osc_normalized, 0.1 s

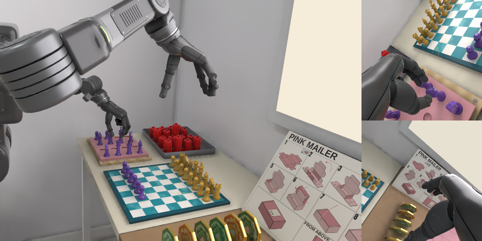R 433 -343 412, 5 0 -100, 100 0 5, 96, tips 15 -12 123, 21 106 124, 4 106 125, -13 107 122, -28 104 102. L 408 208 117, 4 -3 -100, -87 49 -5, 24, tips 15 -27 124, 23 -66 125, 6 -67 126, -10 -40 66, -21 -40 60. Base. Camera 88 -1032 565, 42 86 -28, 91 -42 7

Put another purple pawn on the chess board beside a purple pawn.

[0.000, 0.000, 0.000, 0.000, 0.000, 0.000, -1.00, 0.000, 0.000, 0.000, 0.000, 0.000, 0.000, 0.000, 0.000, 0.000, 0.000, 0.000, 0.000, 0.000, 0.000, 0.000, 0.002, 0.153, -0.009, 0.000, 0.000, 0.000, 0.49, 0.000, 0.000, 0.000, 0.000, 0.000, 0.000, 0.000, 0.000, 0.000, 0.000, 0.000, 0.000, 0.000, 0.000, 0.000, 0.000, 0.000, 0.000]
